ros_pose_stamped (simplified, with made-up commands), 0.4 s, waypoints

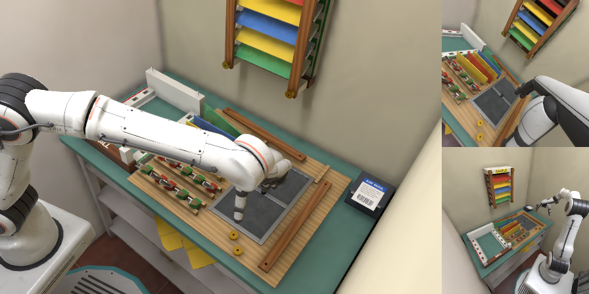R 364 -519 288, 0 0 -100, 100 0 0, 136, tips 21 -16 175, 34 148 177, 9 149 178, -14 57 94, -30 55 84. Base. Camera -186 -677 1034, 64 28 -72, 42 -91 2
pose: {position: {x: 0.3637, y: -0.5191, z: 0.2877}, orientation: {x: -0.707, y: -0.707, z: 0.000, w: 0.001}}
gripper: {position: 0.1363}
thumb: {thumb_x: 0.0213, thumb_y: -0.0158, thumb_z: 0.1752}
index: {index_x: 0.0339, index_y: 0.1482, index_z: 0.1771}
middle: {middle_x: 0.0088, middle_y: 0.1491, middle_z: 0.1780}
ring: {ring_x: -0.0142, ring_y: 0.0573, ring_z: 0.0940}
little: {little_x: -0.0305, little_y: 0.0554, little_z: 0.0845}
base: {forward: 0.0000, left: 0.0000, turn_left: 0.000}

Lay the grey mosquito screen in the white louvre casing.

pose: {position: {x: 0.3638, y: -0.5192, z: 0.1845}, orientation: {x: -0.707, y: -0.707, z: 0.000, w: 0.001}}
thumb: {thumb_x: 0.0212, thumb_y: -0.0155, thumb_z: 0.1753}
index: {index_x: 0.0340, index_y: 0.1483, index_z: 0.1770}
ring: {ring_x: -0.0139, ring_y: 0.0572, ring_z: 0.0945}
little: {little_x: -0.0302, little_y: 0.0554, little_z: 0.0845}
